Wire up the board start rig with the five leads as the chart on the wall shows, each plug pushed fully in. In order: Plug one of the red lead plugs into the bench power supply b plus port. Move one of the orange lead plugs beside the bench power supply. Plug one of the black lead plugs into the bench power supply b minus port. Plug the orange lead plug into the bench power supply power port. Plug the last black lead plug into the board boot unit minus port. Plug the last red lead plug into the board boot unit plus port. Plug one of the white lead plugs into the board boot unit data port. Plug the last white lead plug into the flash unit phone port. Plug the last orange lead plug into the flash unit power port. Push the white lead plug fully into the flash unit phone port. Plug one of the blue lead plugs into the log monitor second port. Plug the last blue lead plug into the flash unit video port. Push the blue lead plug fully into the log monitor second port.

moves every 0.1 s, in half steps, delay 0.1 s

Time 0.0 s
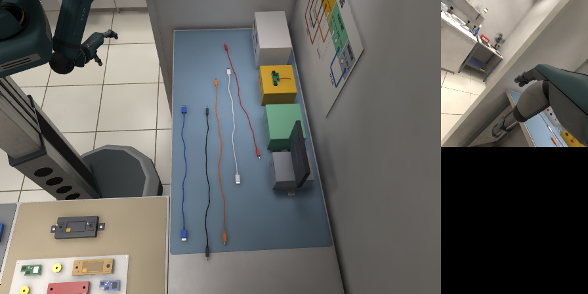C562 R390736480519588544544453576096t515488623i521606624m504606625e399639489

hold
Rm500498500
Ri498500500m500481499
Ri496500500m500456485
Ri495500500m501445462
Rm502460457
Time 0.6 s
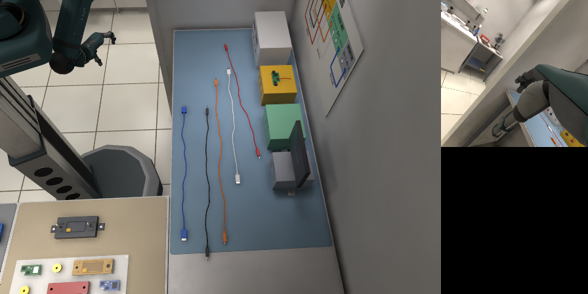C562 R390736480519588544544453576085t515488623i518605624m504572617e399639489

Ri498500500m502483469
Rm501496487
Rm500499493
Rt500501500i500499500
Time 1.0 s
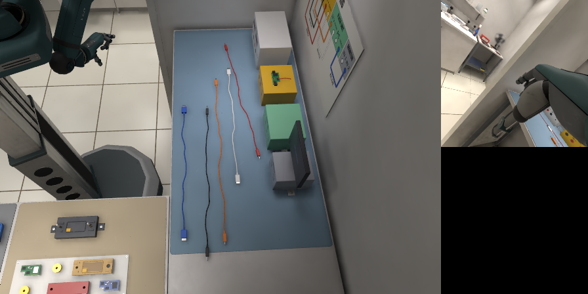C562 R390736480519588544544453576072t515488623i516605624m506544578e399639489

R526496494498510500500t500512501i500489501m500500497
R569492485494526498500t500514501i500488501
R596490472492534497500t500513499i499485495
R603488463490536497500t500511493i500486488
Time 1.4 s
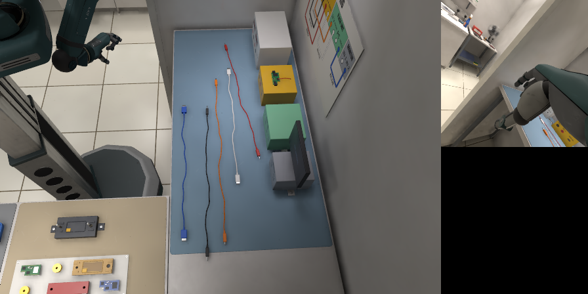C562 R399735477525589539553454571054t515500624i516593625m506544575e406637485

R599488455490536497500t500513485i500487483
R596488448490534499500t500510485i501490488
R590488440490534499500t501511489i501490494
R587488432492534499500t501505497i500501500
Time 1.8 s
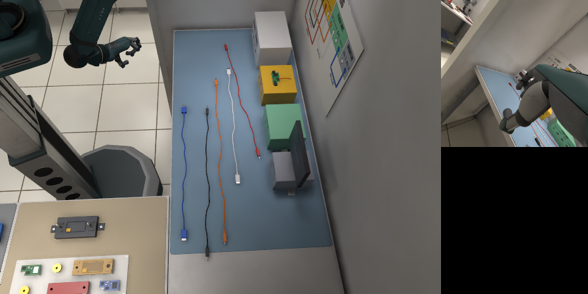C562 R421732467534591524570459558030t516515610i516576608m506544574e426627470

R581490425492534501500t500506497i500497498m500500498
R576490419492532501500t500504499i500496500m500499500
R570488415490532501500i501495500m500500501
R564488408492532501500i500497501m500500501
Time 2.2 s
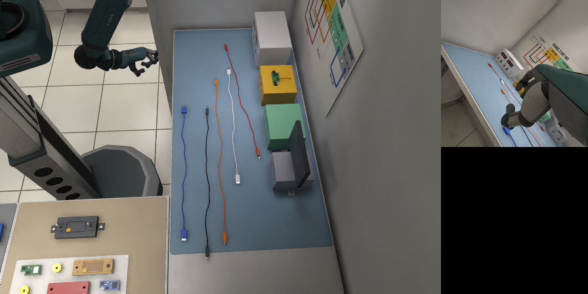C562 R438730450537592510583462541020t516522606i517571607m506543574e438618450

R557490404492532503500t501501500
R551490401492530503500i500498499
R543490399492530503500t500506498i501492497m500500497
R535490394494530504500t500500499i500499500m500500499
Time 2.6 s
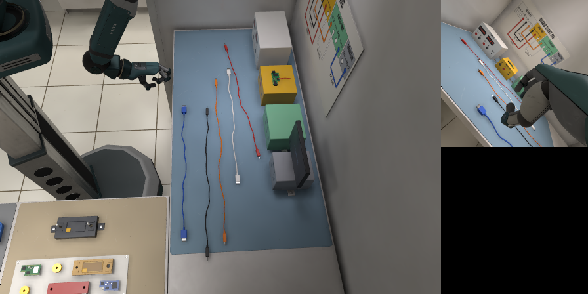C562 R449728429535594496591466523017t517524606i517568607m506544574e444609428

R529490392494530506500t500500501i500502501m500500501
R522490389494530506500t500499501
R514490389494528506500m500500501
R508490388494528506500
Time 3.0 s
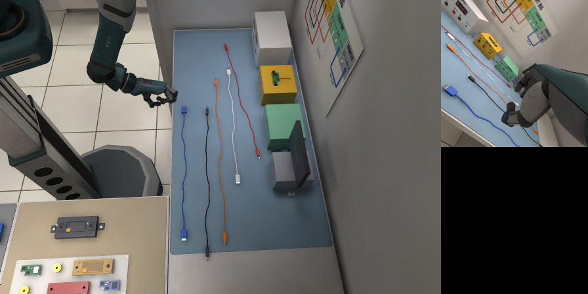C562 R455726406530594485596471503016t517525606i517569608m506543574e444602407

R502490388496528506500
R494492387496528506500
R486492389496528506500
R479490390496528506500
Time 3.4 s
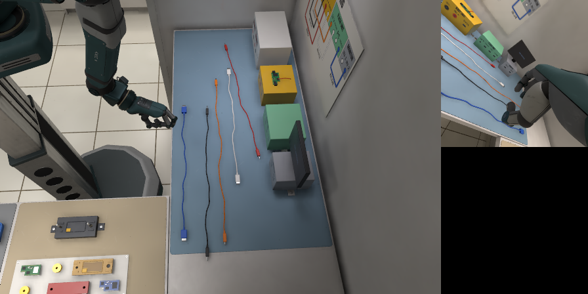C562 R454724382521595477595475484016t517525606i517569608m506543574e438596388

R473490392496526506500
R467492392498526506500
R461490395498526506500
R453490397497526508500
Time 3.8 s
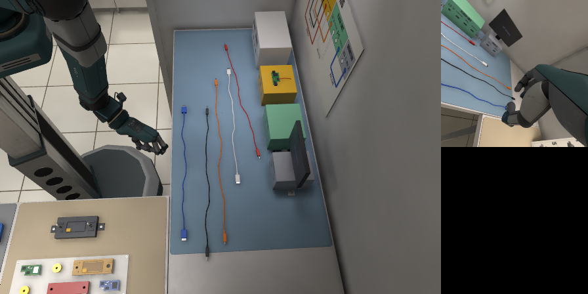C562 R448722359512595472591478465016t517525606i517569608m506543574e429591372

R447492400499526508500
R442492404500526506500
R436492407498524506500
R430492409500524506500
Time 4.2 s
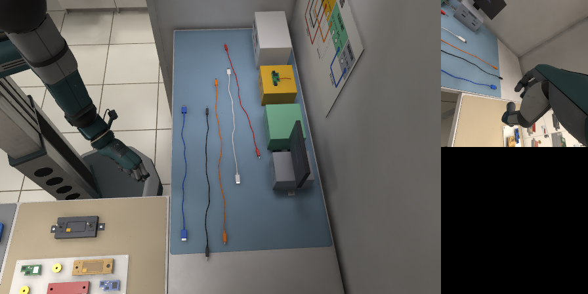C562 R436720338502596471584482449016t517525606i517569608m506543574e417587360

R446494434500518506500
R474496468500508502500
hold
hold
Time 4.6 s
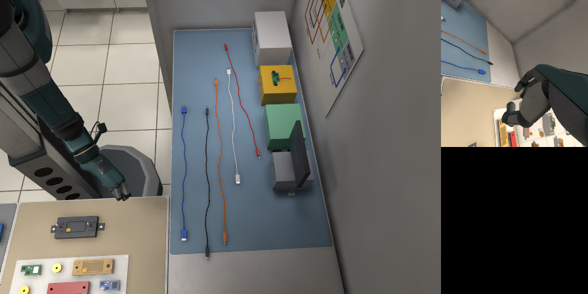C562 R427719327497596471578484440016t517525606i517569608m506543574e407585353

hold
B504500504
B516500515
R502500502 B531501529
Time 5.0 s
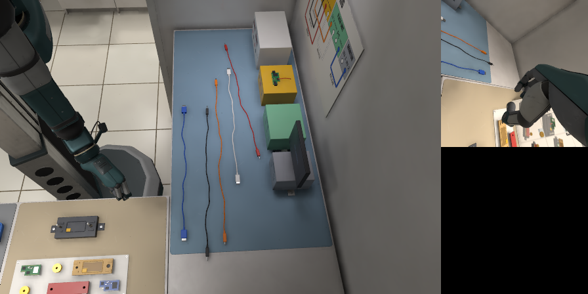C562 R428719328497596471579484441016t517525606i517569608m506543574e408585353

R508500507 B544502541
B553502548
B556502550
B555502550
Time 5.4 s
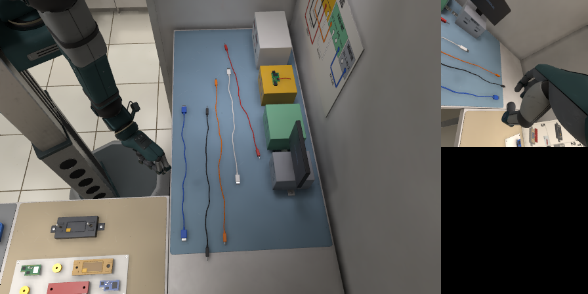C562 R456719349500596470586484451016t517525606i517569608m506543574e429584369

B548502545
B538501535
B523501521
B510500507
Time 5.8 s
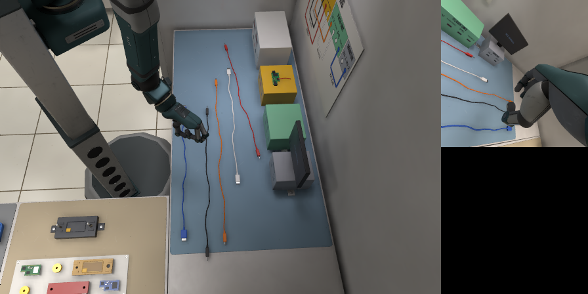C562 R479719372504595470591485462016t517525606i517569608m506543574e451584390

R494500494 B511500495
R498500496500500500500 B524500487
B538500480
B549499475
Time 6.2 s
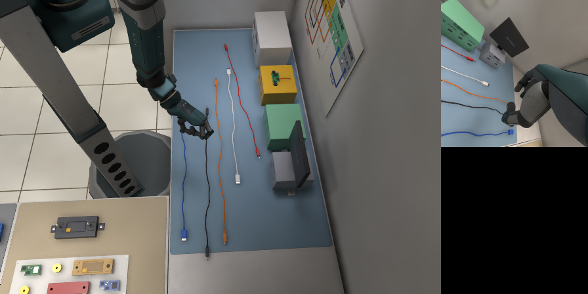C562 R483719375504596471591484461016t517525606i517569608m506543574e457585395

R502500502 B556499471
B558499471
B554499472
R500500500 B547499475
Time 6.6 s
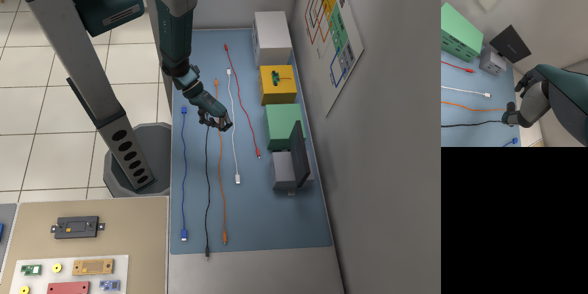C562 R497719382501595470587485453016t517525606i517569608m506543574e472584404

B536499481
R496500498 B523500489
hold
hold
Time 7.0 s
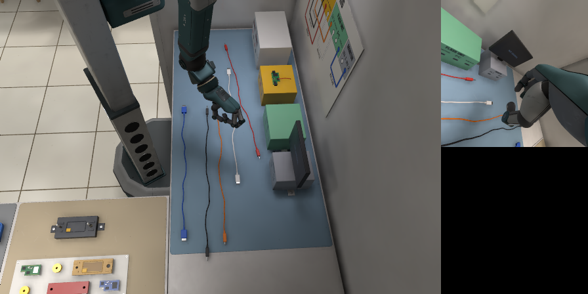C562 R506720385499595470585485449016t517525606i517569608m506543574e482585409

hold
hold
hold
R500502500
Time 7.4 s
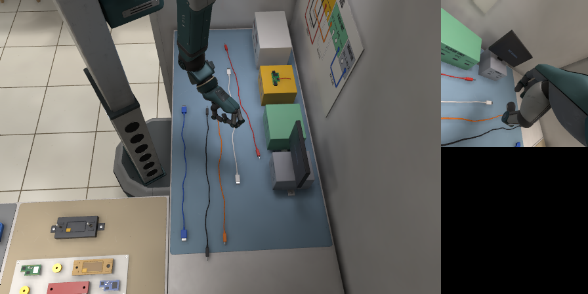C562 R505719385499595470585485449016t517525606i517569608m506543574e482585409

R498510500e500512500
R500526500e500526500
R502542500e500542500
R500550500e502550498
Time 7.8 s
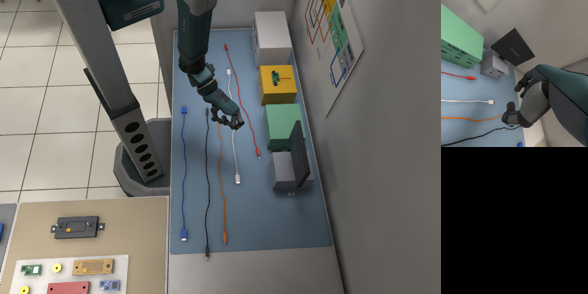C562 R505724385499595470585485449016t517525606i517569608m506543574e483588409

R500550500e502550496
R498542498e500544498
R500538500e500538500
R500538500e500538500
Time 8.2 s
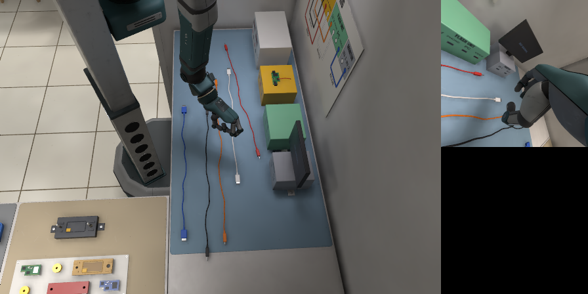C562 R505734385499595470585485449016t517525606i517569608m506543574e483598408

R500538500e500538500
R500530500e498530502
R500518500e496518506
hold
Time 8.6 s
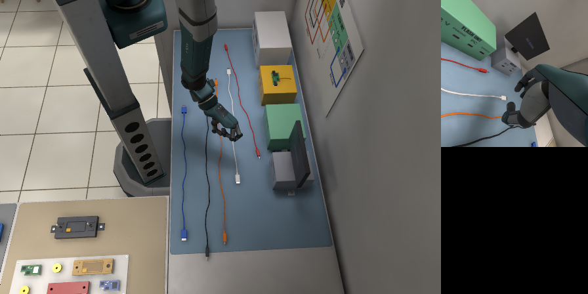C562 R505741385499595470585485449016t517525606i517569608m506543574e483606408

hold
hold
hold
R500504496498498502500
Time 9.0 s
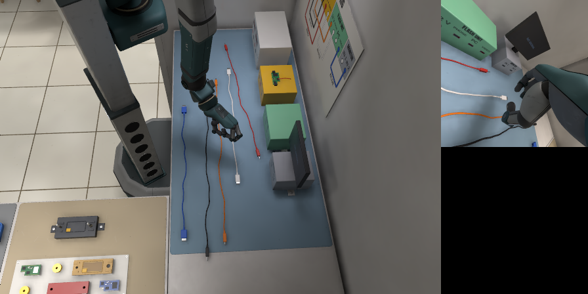C562 R505742385499595470585485449016t517525606i517569608m506543574e482607409

R506522474487490507500
R513540451477480514500
R518550439473476518500
R516552437471476520500
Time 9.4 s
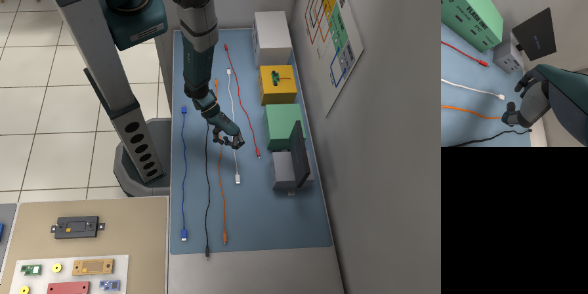C562 R507747377496591459590486459016t517525606i517569608m506543574e483612406

R514552439471476520500
R516550439471476520500
R516550439471478520500
R516548443471480520500
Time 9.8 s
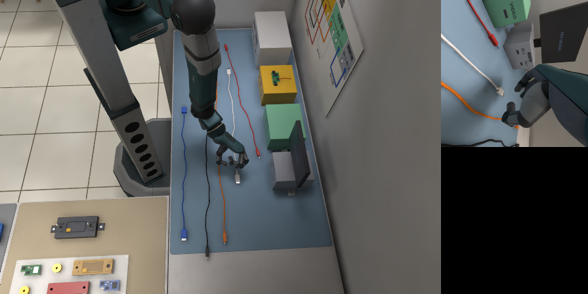C562 R510758363491579439597494478016t517525606i517569608m506543574e484626401

R508530464481486513500
hold
hold
hold
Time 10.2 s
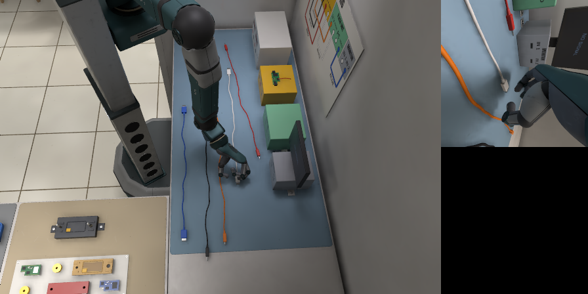C562 R512763356490571430599500486016t517525606i517569608m506543574e483635399

R518514505500496500500
R534528508500494500500
R526532508
R510528505
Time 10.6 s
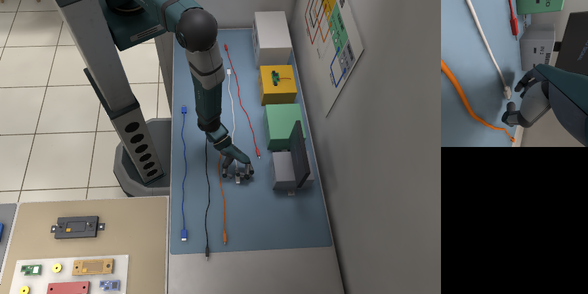C562 R516767357492571430599500489016t517525606i517569608m506543574e485638401

R502516502
R500504502500500500500
R500504502
hold
Rt501505500i500495500
hold
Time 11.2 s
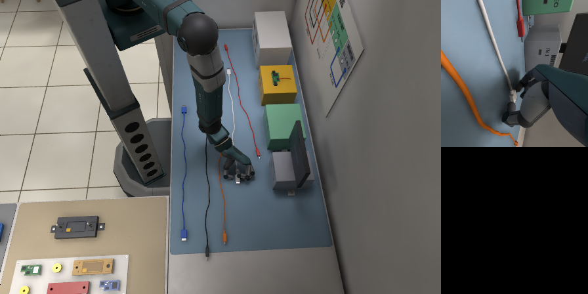C562 R516770357493571430599500489016t516525606i517569607m506543574e486642401

hold
Ri501495500
Ri501495500
Rt501502500i501495500
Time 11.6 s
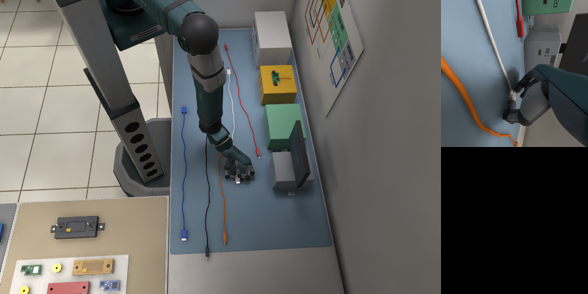C562 R517770357493571430599500489010t517530606i517566608m506543574e486642401

Rt500497500i501494499
hold
Ri501494499
Rt500501500i500498499
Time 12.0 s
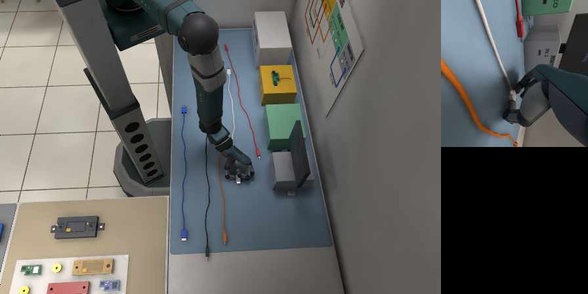C562 R517769357493571430599499489010t517528606i518564608m506543574e486642401

Rt501506498i501495497m500500498
Rt501510497i502491496m500500497
Rt501510497i502490496m500500497
Rm500500497
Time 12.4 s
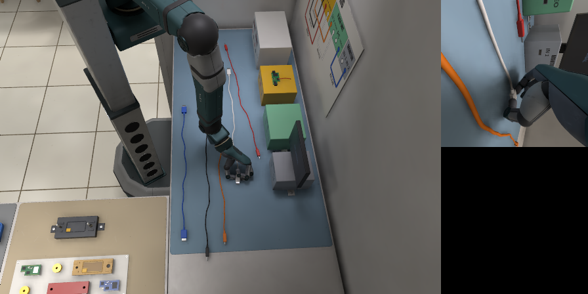C562 R517770357493571430599500489004t518533605i518561606m506543572e486642401

Ri501492497m500500497
Rt501507497i501491496m500500497
Rt501508497i502490496m500500497
R498502496m500500497
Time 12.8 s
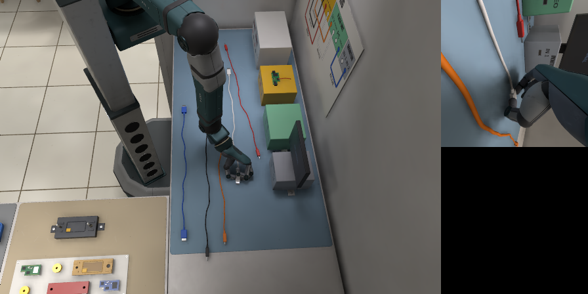C562 R516770357493571430599500489004t518533605i518561607m506543568e486642401

R500498476500502500500
R501494450500506500500m500500497
R503492424500510500500t500507497i500492496
R504492408500510500500t500504498i500495497m500501498
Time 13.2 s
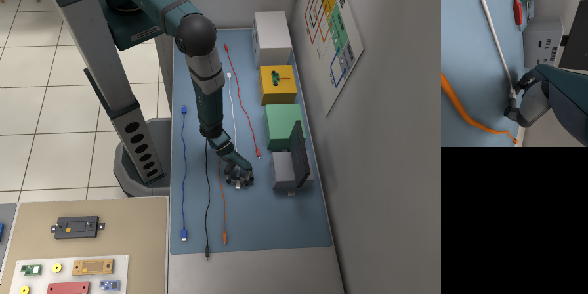C562 R517769350490571430599500486003t518533606i519560608m506543565e484642400

R505496402500510500500t500503498
R505498400500510500500t500504498i501494497m500501499
R505498398500510500500t500505497i501493496m500501499
R505498400500510500500t500506497i501492496
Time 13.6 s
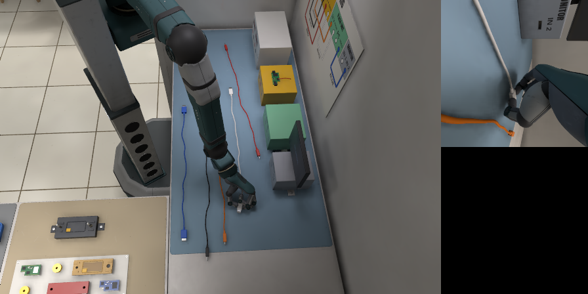C562 R517768328485571431598500479004t518533606i518560608m506545563e479645396

R504498408500508500500t500507497i502491495
R504502418500506500500t500508496i502490494
R504506436500506500500
R503508454t500509496i502489494
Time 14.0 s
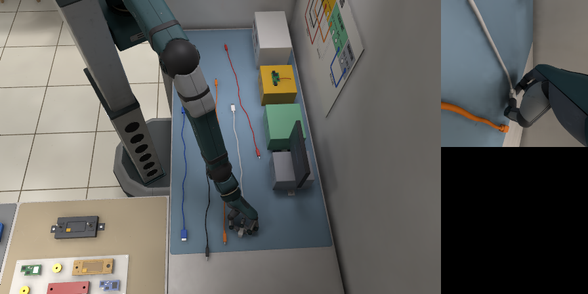C562 R518769309480571432596501473004t518533606i518560608m506545563e474655393

R502506476
R502502494
Rt501508497i502491496
Rt500505498i501493497
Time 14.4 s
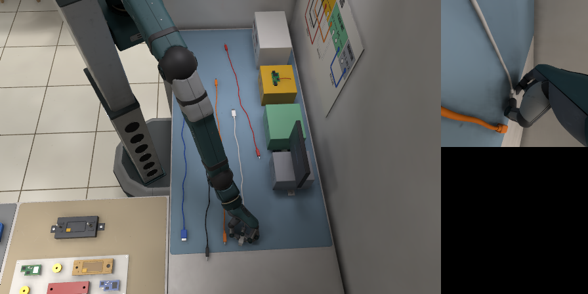C562 R518769304480571433596501472004t518533606i518560608m506545563e472661394

Rt500504499i501494498
Rt500505498i501493497
Rt500503499i501497498
Rt500500499i500500499
Rt500498500i500502500
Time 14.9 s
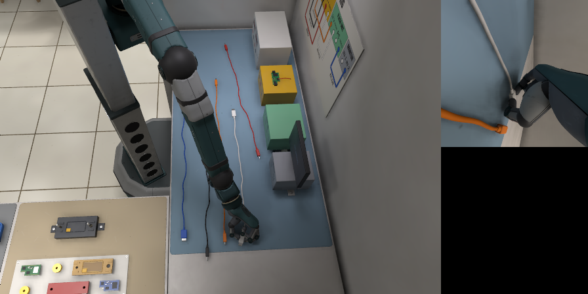C562 R518769304480571432596500472004t518533606i518560608m506545563e472661394

Rt500495501i500504500
Rt499492500i499508500m500499503
Rt500492500i499509500m500499506
Rt500494500i499508500
